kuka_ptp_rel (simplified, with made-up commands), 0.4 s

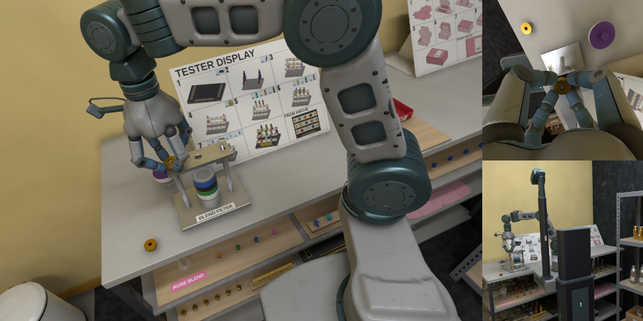R joints 16 -80 17 82 2 80 116, 400 313 182, 1 0 -100, 60 -80 0, 26, tips 0 -24 156, 22 0 158, 0 21 157, -22 0 157. Torso joints 573. Base. Camera -35 208 553, 72 -7 -69, -20 -97 -11

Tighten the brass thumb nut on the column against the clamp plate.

PTP_REL {A1 0.00, A2 -0.01, A3 0.04, A4 -0.05, A5 0.04, A6 0.02, A7 -0.03}
GRIP(29.9)
SET_thumb({thumb_x 0.0, thumb_y 0.3, thumb_z 0.2})
SET_index({index_x 1.7, index_y 0.0, index_z 0.3})
SET_middle({middle_x 0.0, middle_y 1.9, middle_z 0.1})
SET_ring({ring_x -1.8, ring_y 0.0, ring_z 0.1})
